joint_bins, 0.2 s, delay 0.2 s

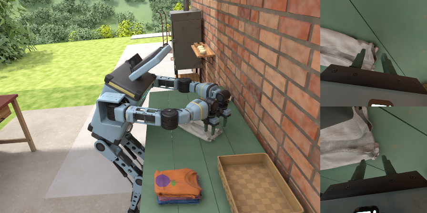R joints 115 8 -89 62 -91 88 1, 599 -29 851, -4 4 -100, 80 -60 -6, 47. L joints 116 -2 -86 32 85 -91 -92, 668 75 857, -4 3 -100, 81 -58 -5, 47. Torso joints 367. Base. Camera 707 -1350 1717, -28 85 -45, 96 26 -9

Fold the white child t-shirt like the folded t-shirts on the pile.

124 134 129 136 125 119 129 108 126 122 129 113 129 126 120 108 128 128 128 128
